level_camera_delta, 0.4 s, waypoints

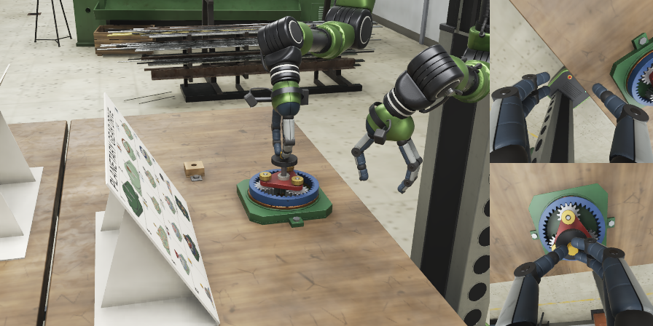R 85 498 1191, 0 100 0, -14 0 99, 5, tips 0 -13 144, 12 8 145, -12 11 145. L 274 510 1079, 0 100 0, -86 0 52, 64, tips 0 41 145, 12 -40 147, -12 -39 147. Base. Camera 622, 0 41 91, 100 0 0

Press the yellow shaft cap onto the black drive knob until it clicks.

R500497500499500500495t500510496i500491496m500492497 L500499500499501499501t500501500i500499500m500500500 B500500500
